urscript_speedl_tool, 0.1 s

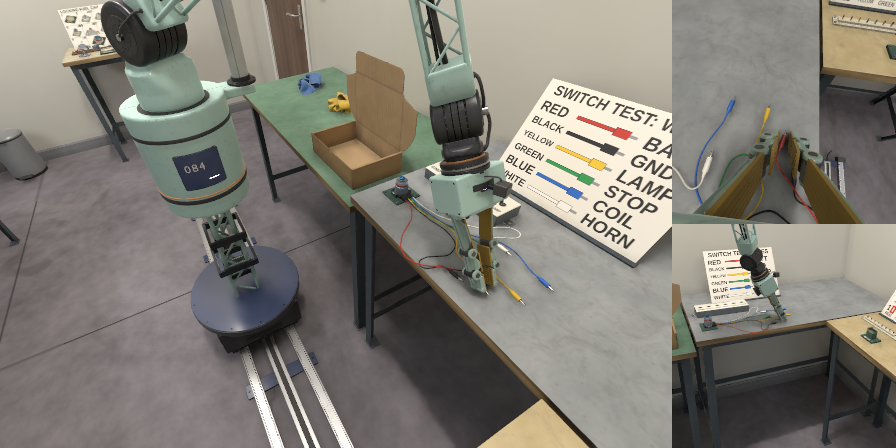R 279 580 456, 21 89 -40, -88 0 -47, 19. Base. Camera 613, -4 67 75, 100 6 0

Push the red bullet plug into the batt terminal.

speedl(in_tool([-0.004, 0.002, -0.005, 0.01, 0.46, 0.00]), a=5)
rq_move(227)
set_base([0.000, 0.000, 0.00])
